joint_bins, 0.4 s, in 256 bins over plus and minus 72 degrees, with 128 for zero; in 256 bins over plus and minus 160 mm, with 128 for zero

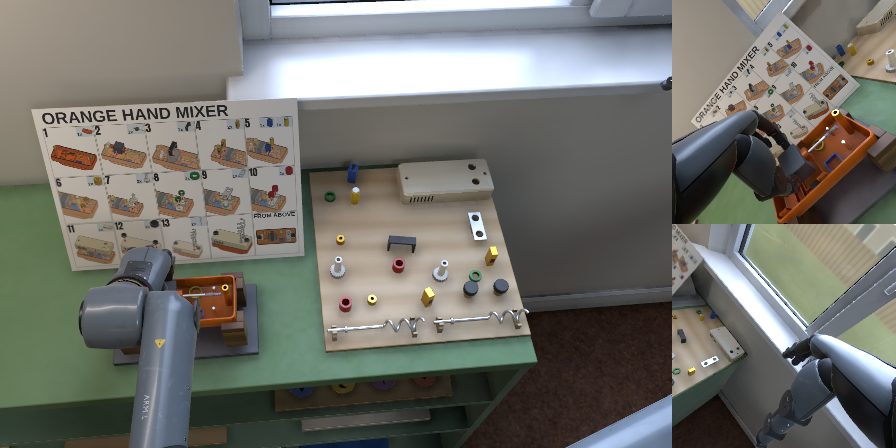R joints 24 90 27 107 -89 104 -157, 421 -331 404, 0 0 -100, 100 0 0, 96, tips 17 -13 122, 29 106 123, 6 107 125, -18 107 121. L joints 14 91 -16 107 88 -44 -5, 591 430 138, 15 6 -99, -90 42 -11, 23, tips 17 -19 123, 26 -71 125, 6 -45 63, -14 -42 56. Torso joints 602. Camera 104 381 1011, 48 -24 -84, -41 -91 4

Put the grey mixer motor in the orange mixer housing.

128 128 128 128 128 128 128 255 128 128 128 128 128 128 128 128 128 128 128 128 127 127 127 128 126 129 128 21 128 128 128 128 128 128 128 128 128 128 128 128 128
